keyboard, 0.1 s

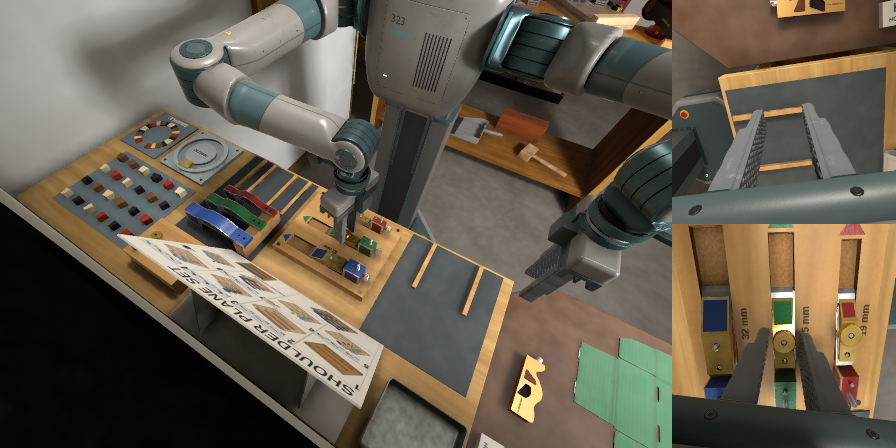R 43 594 402, 0 100 0, 67 0 74, 31. L 363 479 223, 0 100 0, -53 0 -85, 40. Base. Camera 649, 3 81 58, 100 -3 0

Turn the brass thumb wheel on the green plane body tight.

R> q12
